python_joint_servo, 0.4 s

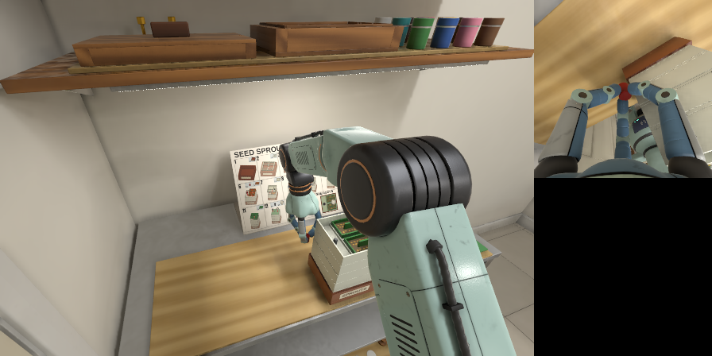R joints 3 30 80 -7 71 148, 510 -61 122, -17 -11 -98, -83 -51 21, 14, tips 0 -12 146, 14 8 146, -14 8 146. Torso joints 235. Base. Head -16 34. Camera 60 186 662, 80 -23 -56, -28 -96 0
arm.servo_j([0.058, 0.523, 1.389, -0.119, 1.233, 2.578])
arm.gripper.move(0.014)
arm.move_thumb(0.000, -0.012, 0.146)
arm.move_index(0.014, 0.008, 0.146)
arm.move_middle(-0.014, 0.008, 0.146)
torso.move(0.235)
base.move(0.000, 0.000, 0.000)
head.move(-0.279, 0.595)

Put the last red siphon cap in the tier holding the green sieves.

arm.servo_j([0.041, 0.395, 1.325, -0.172, 1.390, 2.246])
arm.gripper.move(0.000)
arm.move_thumb(0.000, -0.005, 0.142)
arm.move_index(0.004, 0.002, 0.141)
arm.move_middle(-0.004, 0.003, 0.141)
